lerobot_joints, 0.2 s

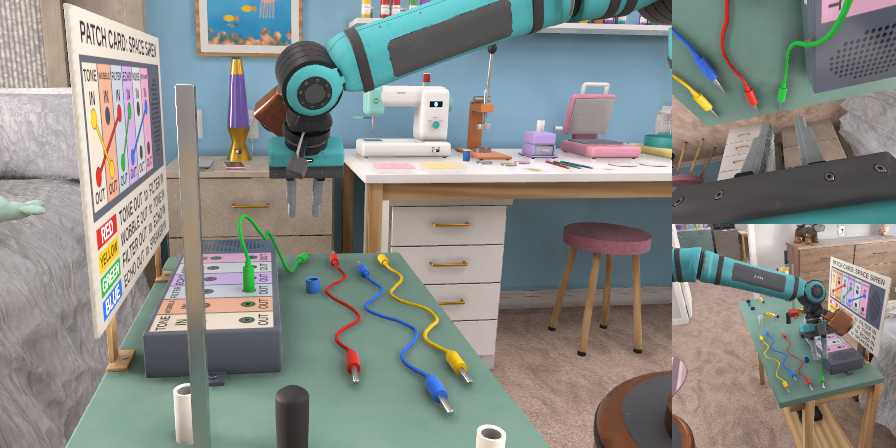R joints -8 18 92 -27 71 96, 833 15 100, 8 -42 -91, 98 19 0, 27. Camera 725 934 300, 6 -97 -24, -100 -6 1
{"j1.pos": -8.1, "j2.pos": 18.2, "j3.pos": 91.8, "j4.pos": -26.7, "j5.pos": 70.7, "j6.pos": 96.1, "grip.pos": 25}

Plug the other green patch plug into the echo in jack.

{"j1.pos": -8.4, "j2.pos": 23.0, "j3.pos": 89.2, "j4.pos": -30.7, "j5.pos": 79.0, "j6.pos": 114.8, "grip.pos": 25}
